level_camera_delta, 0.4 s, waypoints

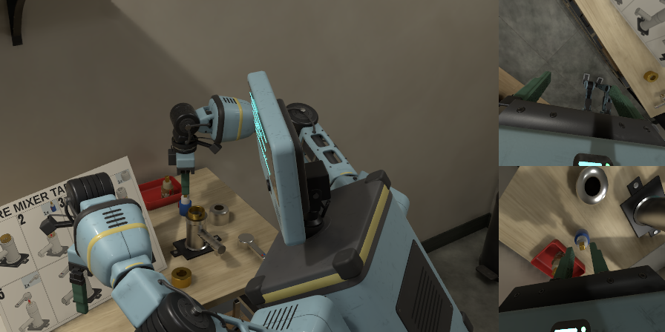R -131 1067 1636, 0 100 0, 12 0 -99, 30. L -246 900 1022, 0 100 0, 33 0 94, 110. Base. Camera 1157, 2 52 85, 100 -4 0

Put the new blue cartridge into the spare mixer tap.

R501519499500500500500 L500500500 B500500500
